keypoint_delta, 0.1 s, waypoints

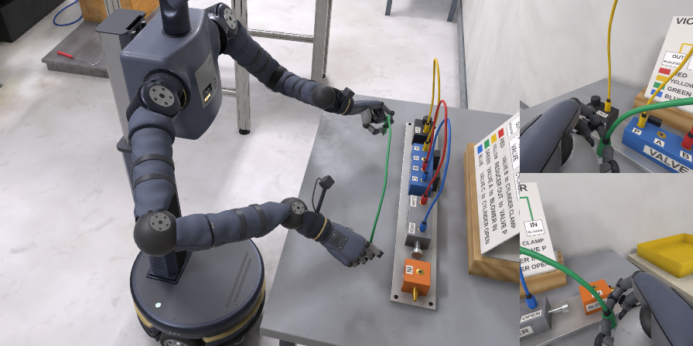R 256 968 779, 65 70 29, 56 -19 -81, 3, tips 17 34 106, 19 58 108, 7 45 62, -11 43 56, -22 42 50. L 372 966 1232, 56 68 -47, -77 22 -60, 3, tips 19 -34 106, 19 -58 108, 6 -45 63, -10 -43 56, -22 -42 50. Base. Camera 1057, -1 68 74, 100 1 0

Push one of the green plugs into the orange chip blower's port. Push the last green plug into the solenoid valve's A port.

R504502496511491499504494504t501507497i501492496m500500499r501500500l501499500 L501502486512490498503494495t500494497i501508496m500500500r500501501l501501501 B500500499
